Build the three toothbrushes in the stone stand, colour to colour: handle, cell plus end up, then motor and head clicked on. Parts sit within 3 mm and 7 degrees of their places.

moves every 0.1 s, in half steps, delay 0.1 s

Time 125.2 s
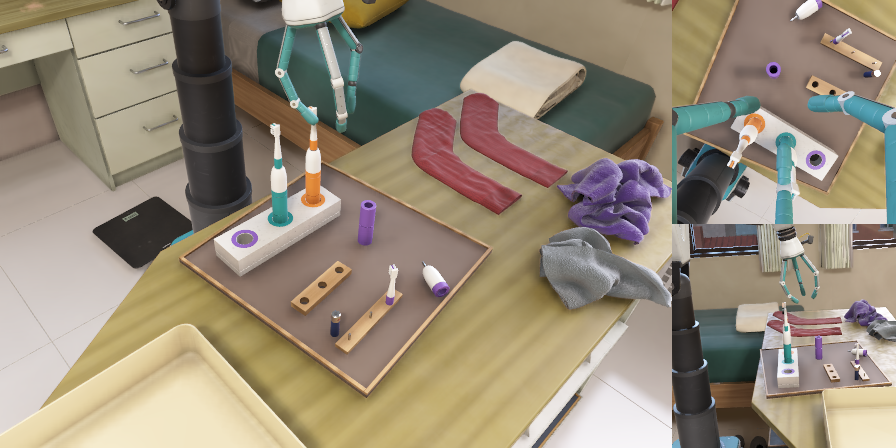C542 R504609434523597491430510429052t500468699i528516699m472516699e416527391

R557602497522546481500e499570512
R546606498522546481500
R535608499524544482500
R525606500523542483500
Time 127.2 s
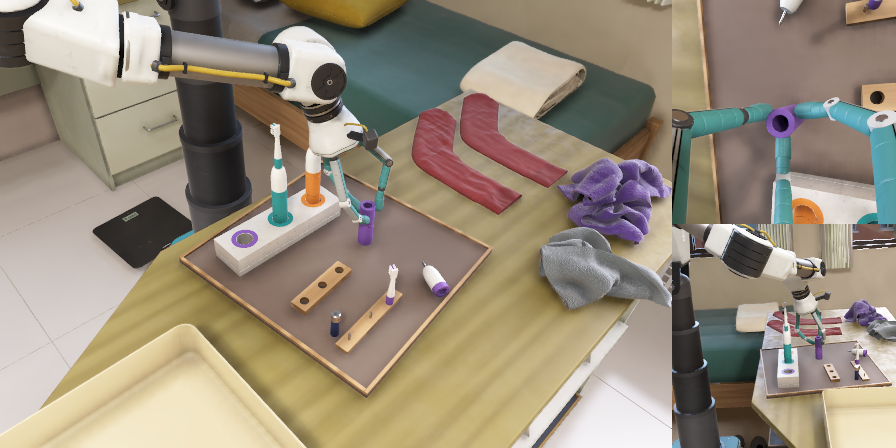C542 R518653433538593499411536473023t500482698i516508698m485508698e415556398

Ri483491494
R501494502t500512496i482490493m517492494
R499470502t500513496i480490493m519491494
R498440501499502502500e495468486
R485400500499506504500i480489493m519491493e485448477
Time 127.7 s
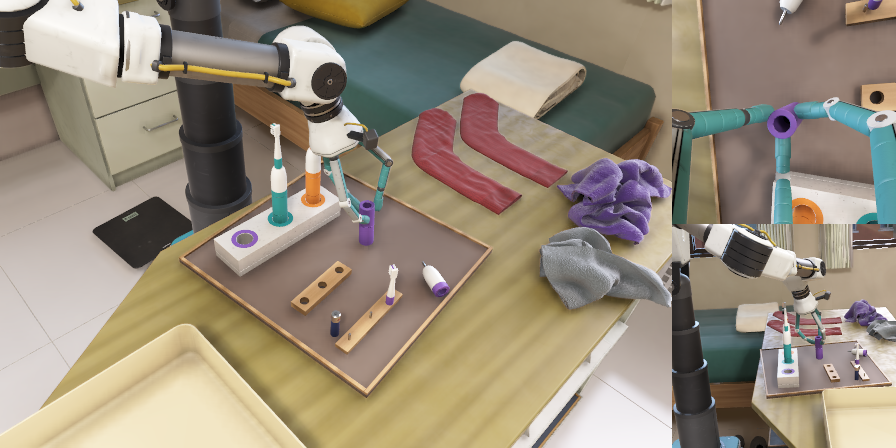C542 R518652433538593499411536473022t500484698i516509698m485508698e415556398

R469374498500508506500m520491492e474434472
R452360493500510506500e456426470
R436360491502512507500
R421366487502512507500
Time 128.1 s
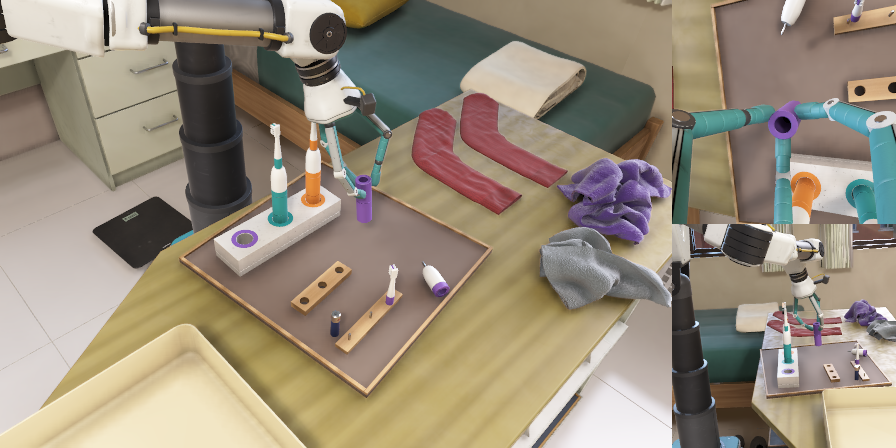C542 R515636433536593498409534476021t500484698i516509699m485508699e412547394

R407376483502512507500
R393390481500512506500
R382404478500510506500
R369432477500510506500
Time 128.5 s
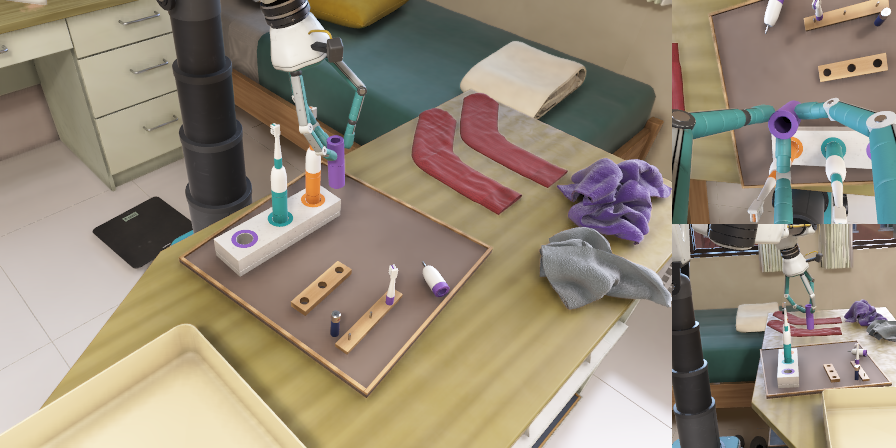C542 R501616430533594497407532482021t500484698i516509699m485508699e400536391

R364462474500512506500t500511496m520492492
R368512477502512509500
R383556479500512508500e381496528
R409598486500512508500e418514526
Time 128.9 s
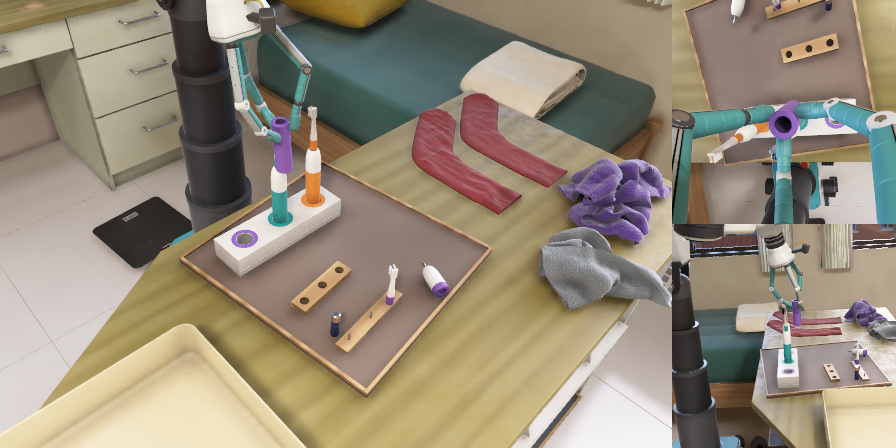C542 R481609425530595495405529488021t500484697i516509699m485508699e379530392

R437624489500512506500e449526519
R460632495500510506500e480534511
R476624498500510506500
R487600501
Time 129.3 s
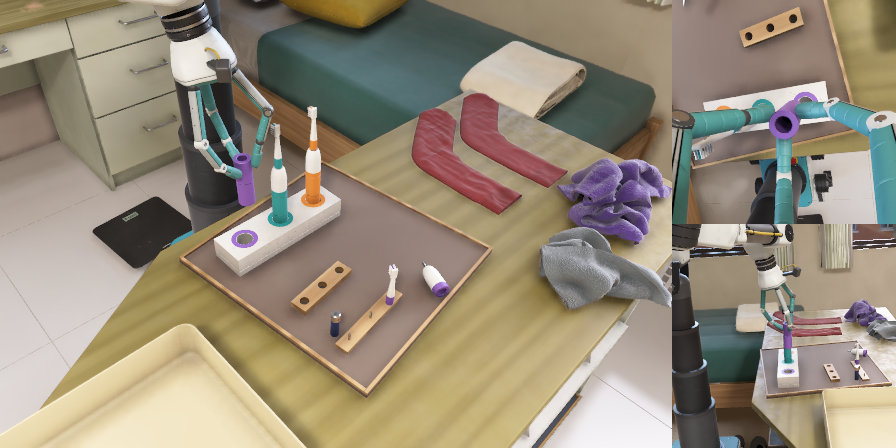C542 R468626423526596494404526494021t500484697i516509699m485508698e370534396

R495574505
R498542506499502502500
R499520504t500510497i479489491
hold
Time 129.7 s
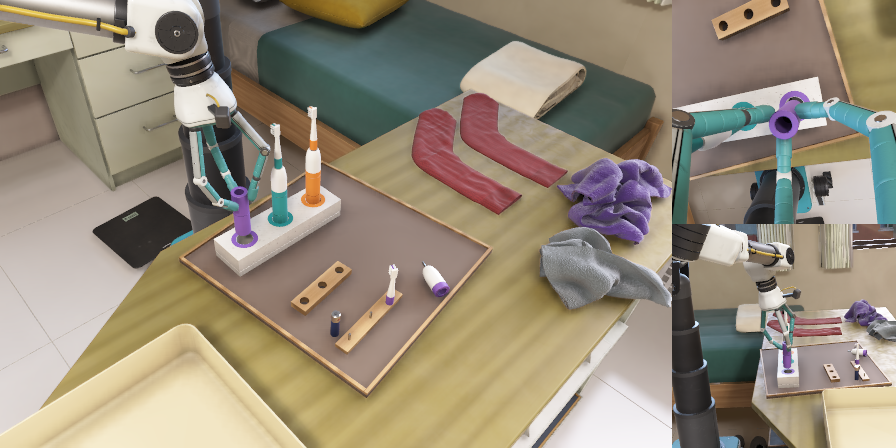C542 R467639422524597493403524497021t500484697i516509699m485508698e372539396

hold
hold
R503502505498500499500
R502506507496500499500m520492492
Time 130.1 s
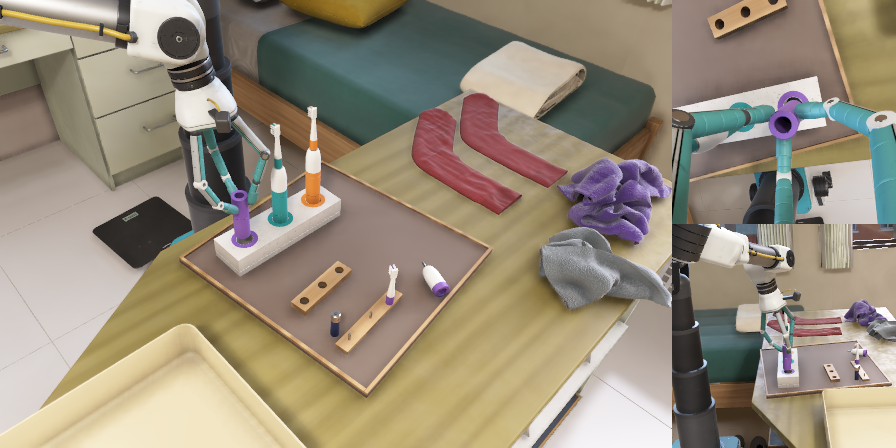C542 R467640422523597493403523497021t500484697i516509699m485508698e373539396

R502510507
R502512507
R501514504
R501516502
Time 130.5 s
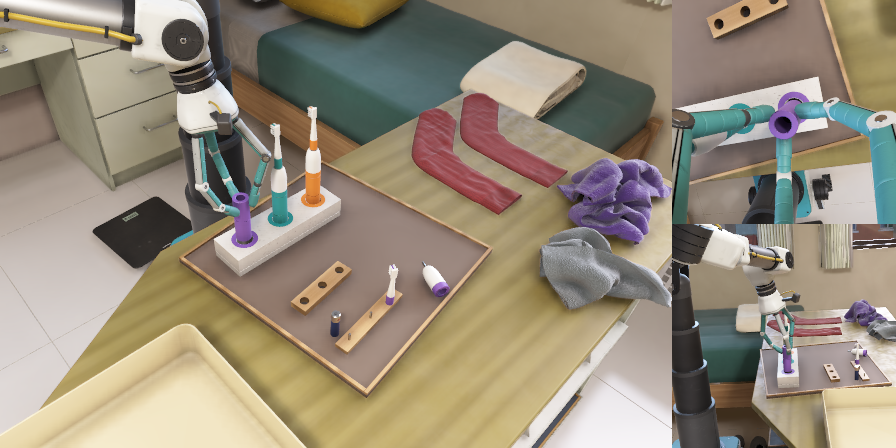C542 R467642423524597492403524497021t500484697i516509699m485509698e373540396

R499522502
R499528502
R499530502i478490491m521493492
R501526502
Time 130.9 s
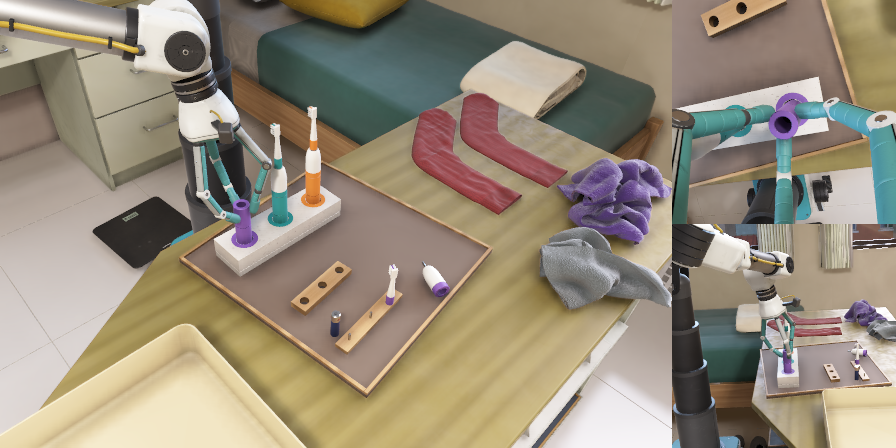C542 R467646423524597492403524497021t500484697i516509699m485509698e374542396

R501518504
R501512504i479490492m521492492
hold
hold
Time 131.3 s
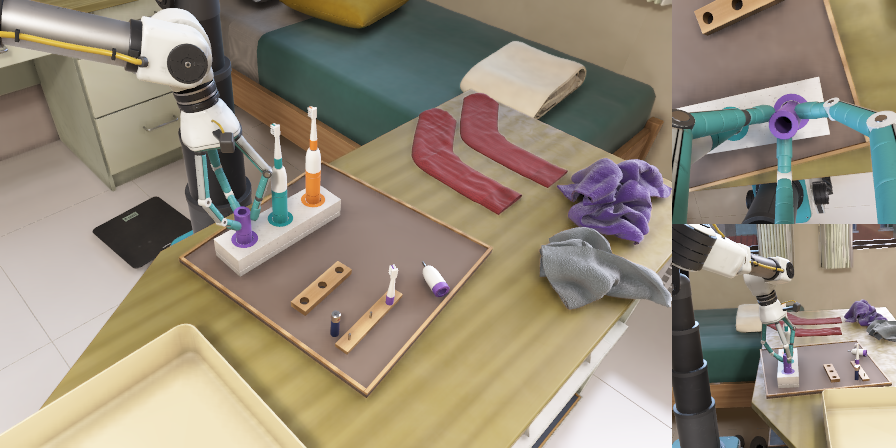C542 R467649423524597492403524497021t500484697i516509699m486509699e375544396

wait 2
R499500502t500505499i489495497m511496497
Rt500499500i500500501m500500501
R499502502i501500500m499500500
R499498504t500499500i501501500m499501500
R501482504t500498500i501501499m499501499
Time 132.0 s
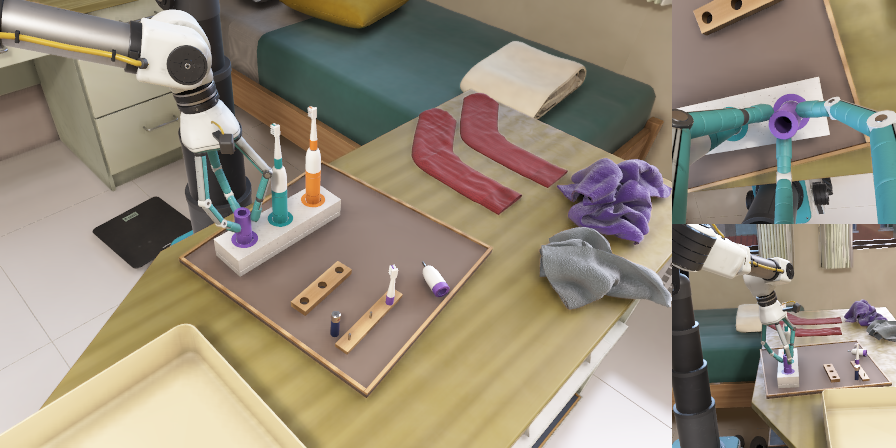C542 R467650423524597492403524497025t500482698i518509699m484509699e375544396

R501458502500502500500t500497500i502501500m498502500
R507430496501510498500t500493501i505503500m494504500
R516414486502520501500t500494501e489466493
R536416466506532502500t500495501m495502500e511468489
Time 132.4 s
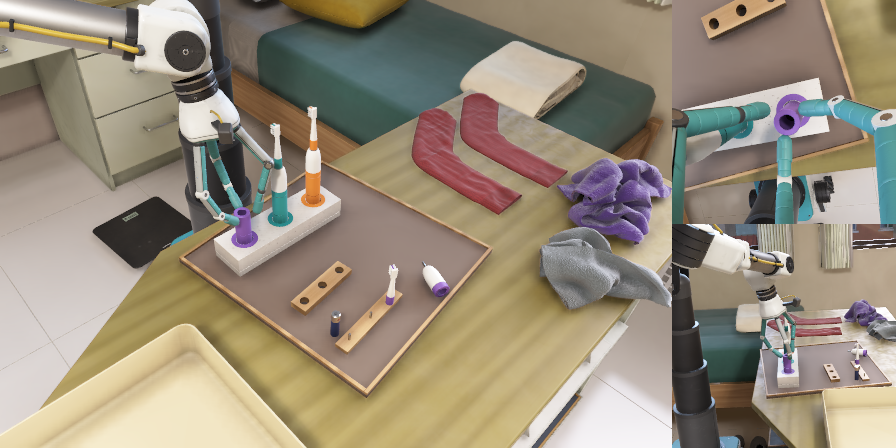C542 R467644422524597491403524499035t500477698i521512699m480512699e374542396

R559428443508540502500i501501500e531476486
R578452426508544502500e550490484
R589474414508546500500e562498486
R592496411506548500500e573510489
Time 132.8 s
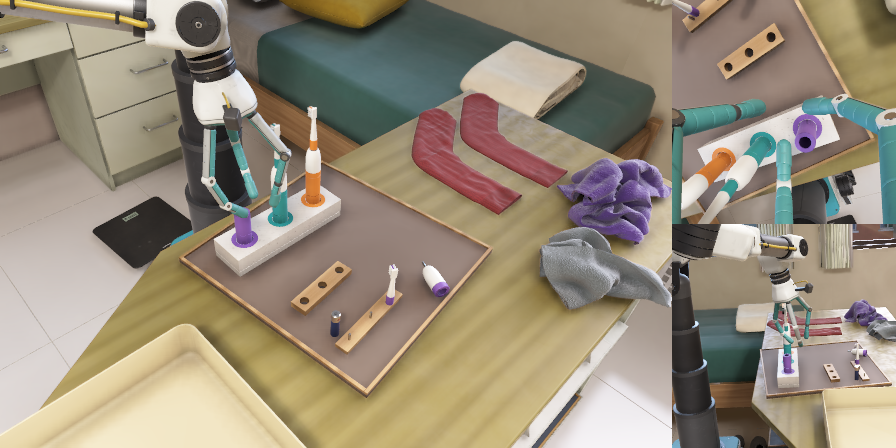C542 R476634413521597490405523520041t500474699i523513699m476514699e378539394

R593510407506550500500t500499500
R593524409504550499500
R591534411504548499500
R588548414504548499500
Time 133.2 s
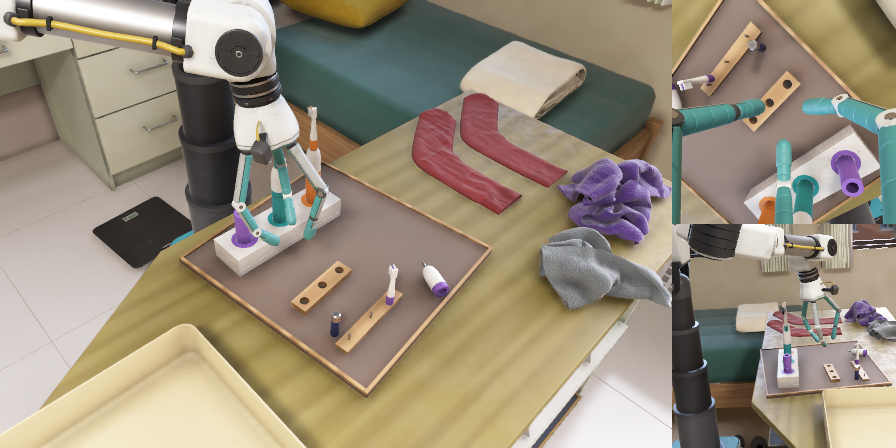C542 R490636399518598489413521545042t500473699i523513699m476514699e390541393

R582556419504548499500
R570566432502546499500
R556568447502540499500
R536562466501530498500
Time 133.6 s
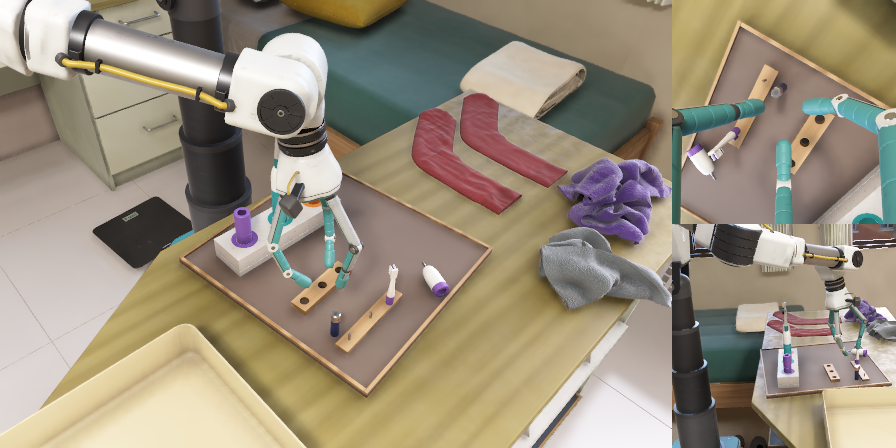C542 R502645386515598488427519566042t500473699i523513699m476514699e404547394

R519548482
R505530495498510499500
hold
hold
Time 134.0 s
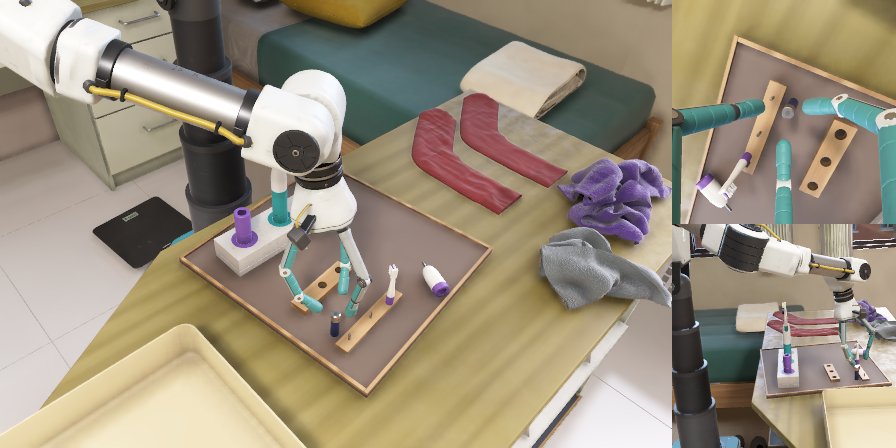C542 R505652382514598487435519573042t500473699i523513699m476514699e411551396

R501500504500500500500
R501498504
hold
R499496502500502500500
R499492502501512498500
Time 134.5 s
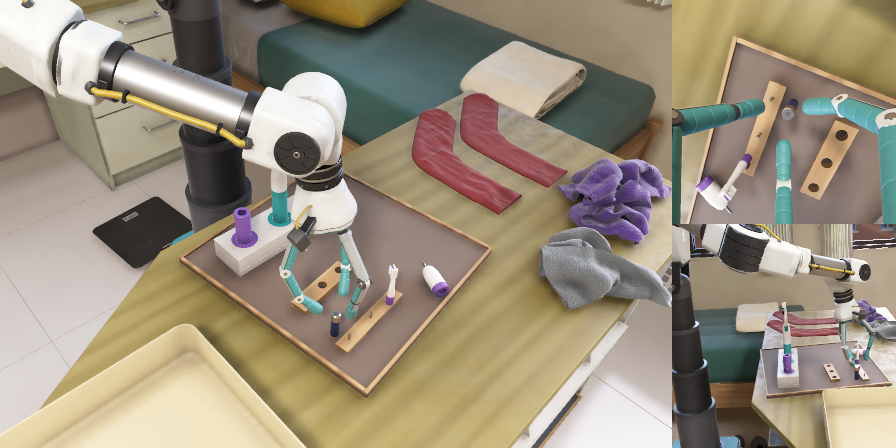C542 R505653382514598486435519573042t500473699i523513699m476514699e411552396

R499488504503522497500
R499492504503524497500
R499500504502520499500
hold
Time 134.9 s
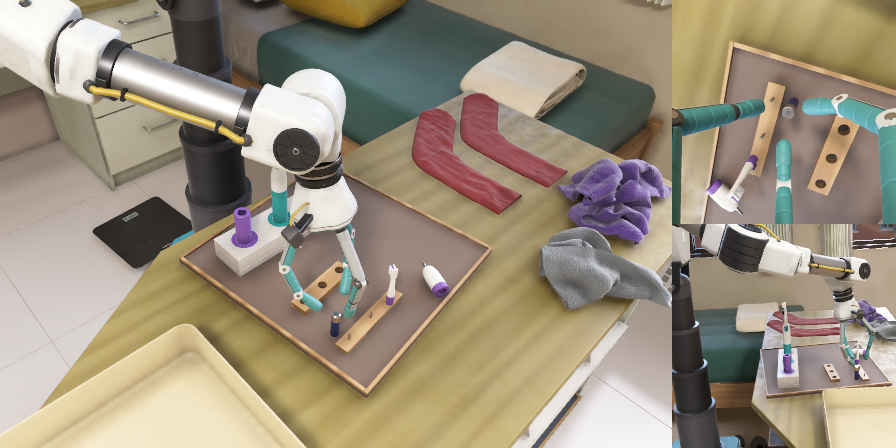C542 R505652382514598486443519580042t500473699i523513699m476514699e411552396

hold
hold
hold
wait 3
R499516502501500498500t500504500i495498500m504498500
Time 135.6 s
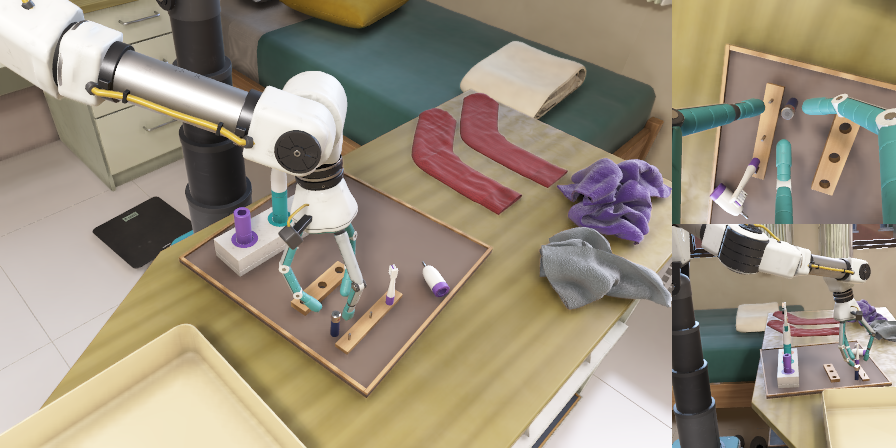C542 R505653382514598486445519582042t500473699i523513699m476514699e411552396

R499530502t500510500i491495500m509495500
R499540502t500511500i490494500m509495500
R501534502500500500500t500511500i490494500m509495500
R499522502t500501500i498499499m502499500
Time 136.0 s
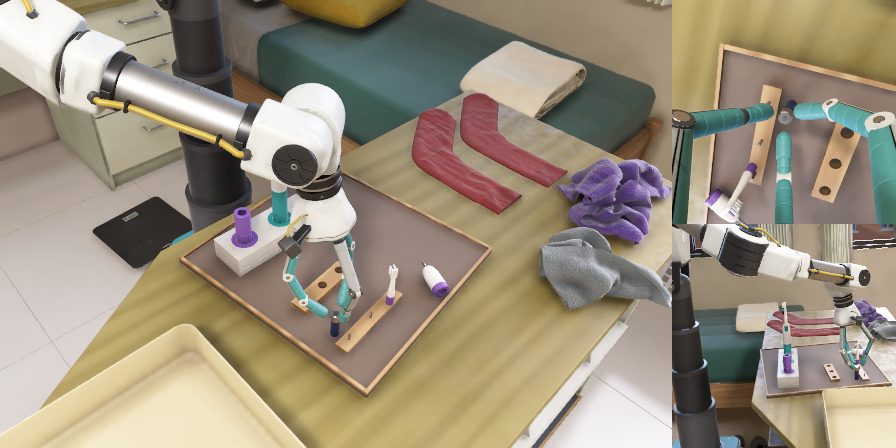C542 R505657382514598487446519582021t500483699i514508699m485509699e411554397

Rt500505499i493496498m508496498
R499504504t500503500i498499500m503498500
Rt500503501i498499501
Rt500500499i499499500m502499500
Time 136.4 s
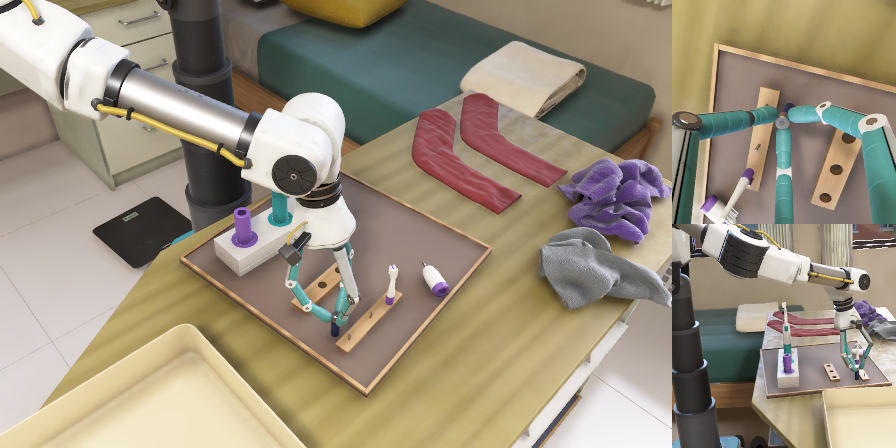C542 R505659382514598487446519582012t500487700i510506699m489506699e412555398

Rt500504498i493496497m507496497
R499496502t500509496i488493494m512493495
R499476502i488494495
R499454504
R490428516502500501500m512494495
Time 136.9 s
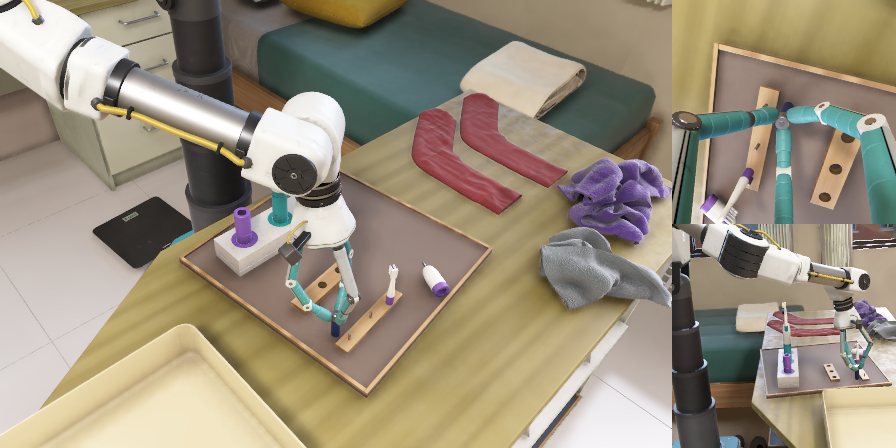C542 R505658382514598487446519582009t500488698i508504698m490506699e412555398

R475412531e464458480
R451408551503500503500e444454479
R433412573503500505500e433452480
R418422588503498505500
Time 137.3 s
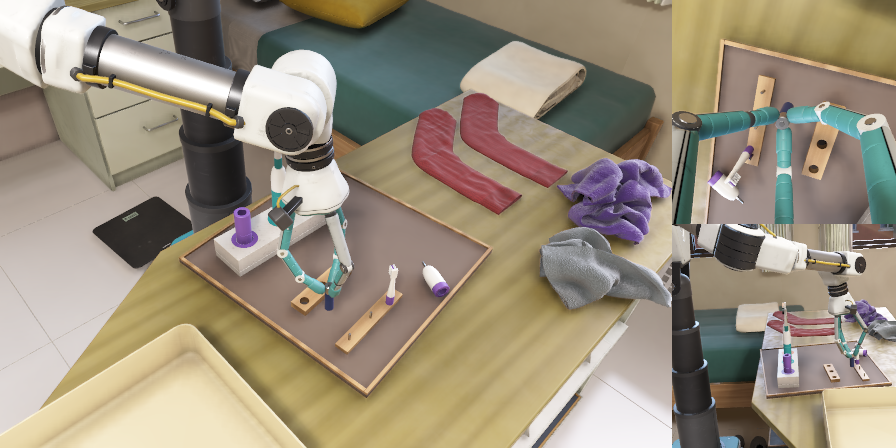C542 R501646387514598488446518582009t500488698i509505698m490506698e407550395

R410432596505498505500
R404442601
R401448604505500505500
R401456606505500505500
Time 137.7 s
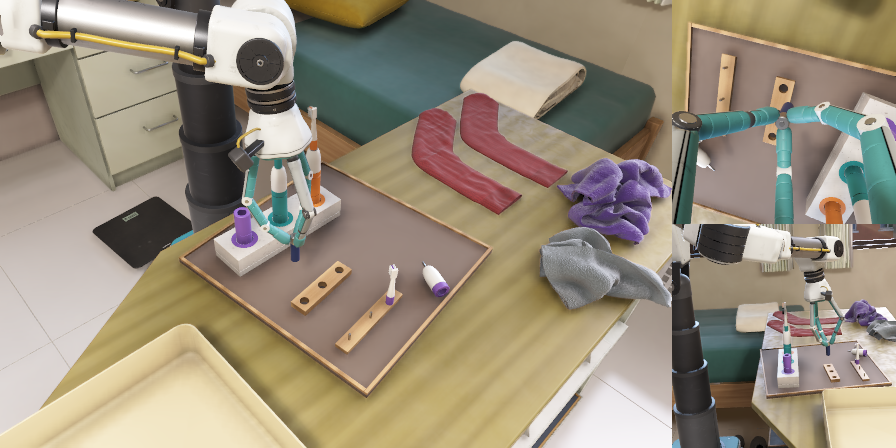C542 R487636401512599489445516582009t500488698i509505698m490506698e395544393

R403464604505500505500
R412474596505498505500
R424486583
R445500560
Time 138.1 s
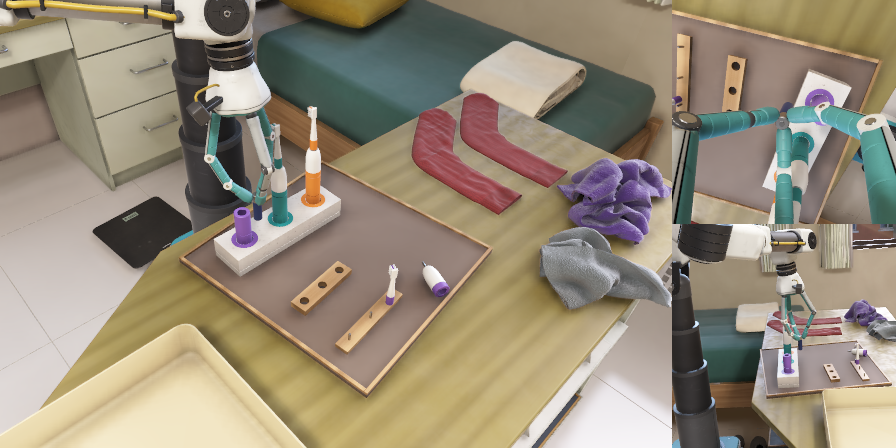C542 R473631416510599491444513582009t500488698i509505698m490506698e385542394

R465512538503500503500e478498504
R484514521
hold
R498502506t500507498i488495495
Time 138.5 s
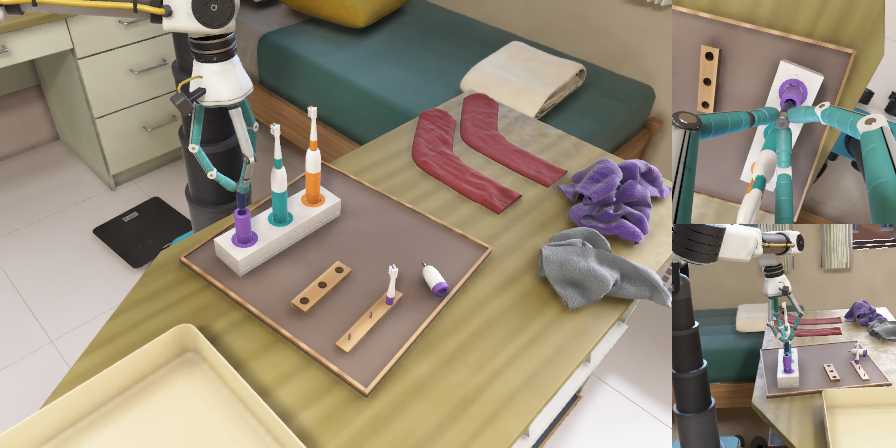C542 R467632422509599492444511582009t500488698i509505698m490506698e381542394

hold
R499498504
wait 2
R497502503499500496500
R495506503498500491500
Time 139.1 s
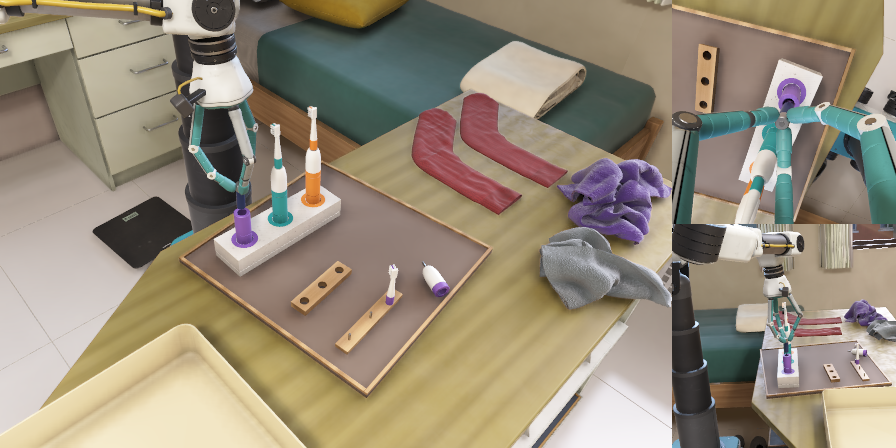C542 R467632422509599493444511582009t500488698i508505698m490506698e381542394

R495510505498500491500
R497512503
R499514504
R499514502
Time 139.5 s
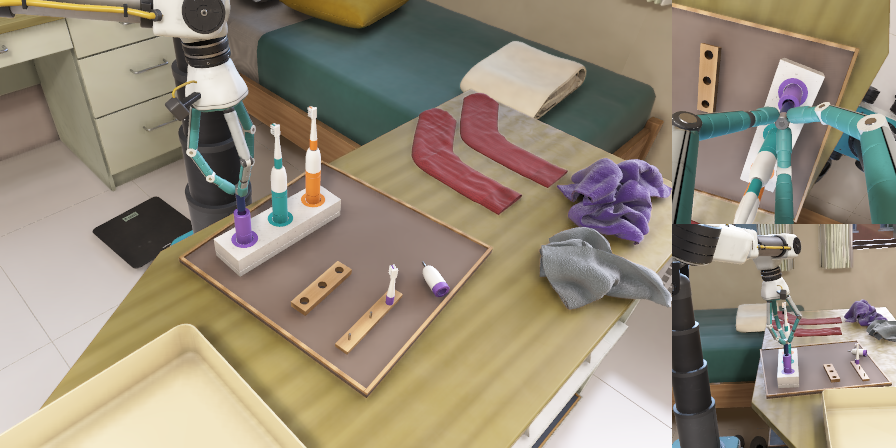C542 R466634423512599492444514582009t500488698i508505698m490506698e378542395

R499512502
hold
hold
hold
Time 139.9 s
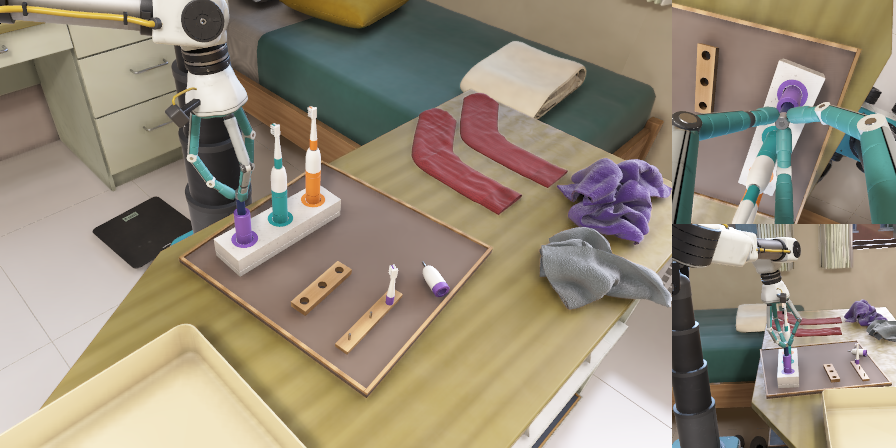C542 R466636422513599492444514582009t500488698i508505698m490506698e378543395

hold
R501508504
R501520504
R501532504
R501534502
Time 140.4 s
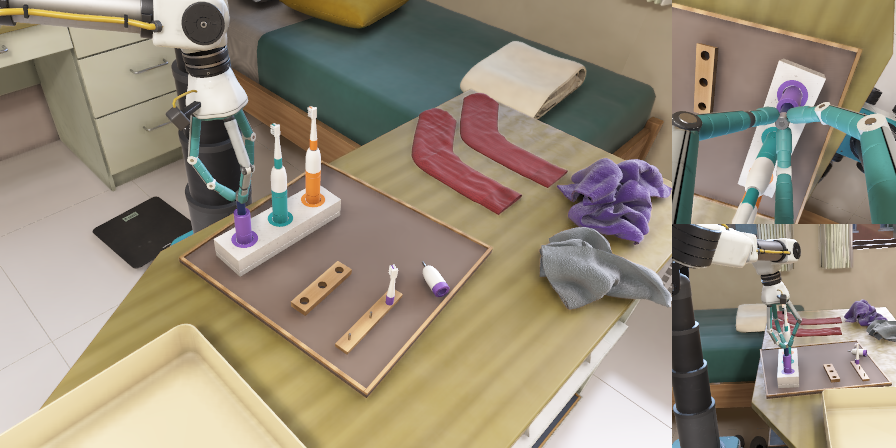C542 R466637422513599492444514582009t500488698i508505698m490506698e378543395

R501530502
R501524502
Ri488496495m512493495
R499506504
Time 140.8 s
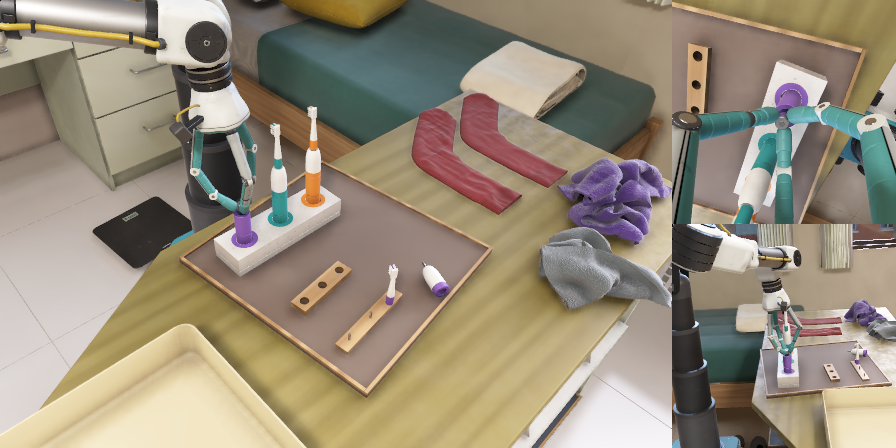C542 R466643422513599492444514582009t500488698i508505698m490506698e379545396

hold
hold
hold
R499500502t500505499i491497497m509495497
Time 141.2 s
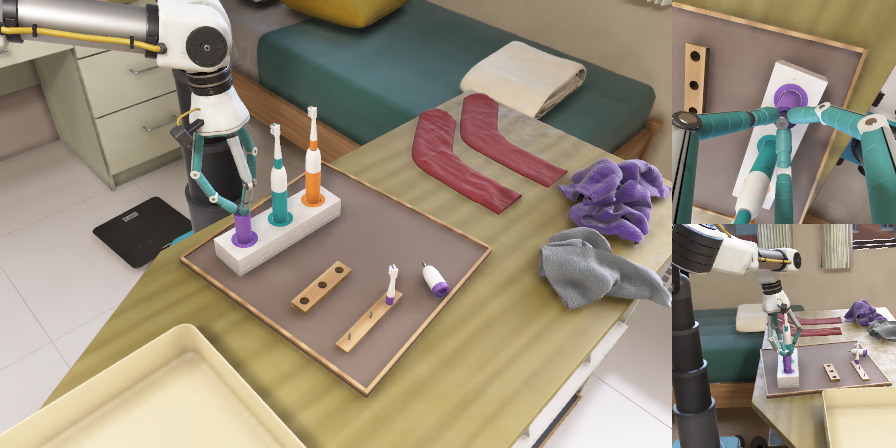C542 R466644422513599492444514582009t500488698i508505698m490506698e379546396

Rt500502500i497499499m503498499
Rt500499500i501500500m499500500
R499496502i501501500m499501500
R501474502t500498500i502501500m499501500
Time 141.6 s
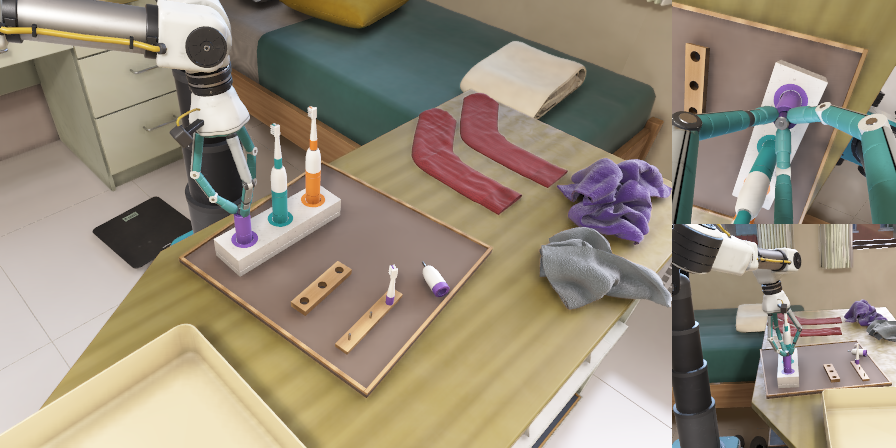C542 R466644422513599492444514582012t500487699i509505698m489506699e379546396

R501444502t500498500i502502500m498501500
R505406503t500494500i506504500m495503500
R512376503t500488500i512507501m490506500e491446487
R520360501t500484500i516508501m486509500
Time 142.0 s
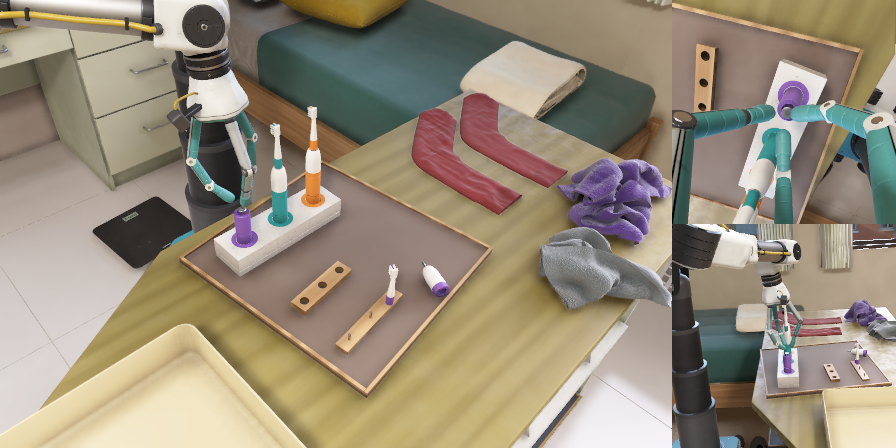C542 R467635422513599492444514582022t500482699i514508698m485508699e378544396

R532356498500502500500t500482501i516509501m485509501
R542366497502514501500t500489501
R553380496502528499500m494503500
R566396495504540499500i502501500
